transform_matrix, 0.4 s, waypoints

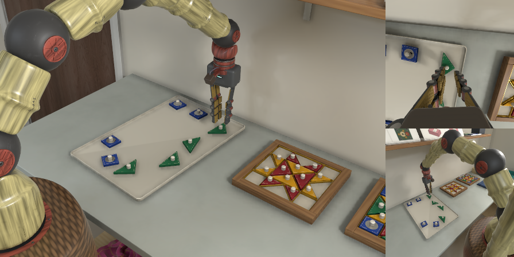R 747 145 68, 0 -1 -100, 37 -93 1, 23. Base. Camera -62 -757 832, 51 66 -56, 80 -61 1
matrix: 0.931 0.366 0.002 0.747 0.366 -0.930 -0.012 0.145 -0.003 0.012 -1.000 0.068; gripper: 0.023
base: 0.000 0.000 0.000

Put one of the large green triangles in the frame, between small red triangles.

matrix: 0.927 0.374 0.005 0.751 0.374 -0.927 0.000 0.157 0.005 0.002 -1.000 0.042
